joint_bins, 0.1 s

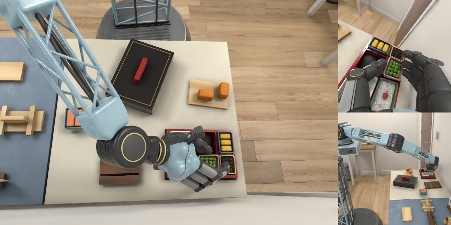R joints 37 95 56 65 -12 42 -34, 887 88 67, 14 77 -62, 94 9 33, 39, tips 0 -32 176, 30 30 178, 0 29 178, -30 32 178. Torso joints 711. Camera 939 -83 703, -31 12 -94, 16 98 7

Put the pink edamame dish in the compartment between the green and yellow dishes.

128 128 128 128 128 128 128 60 128 128 128 128 128 128 128 128 128 128 128 128 128
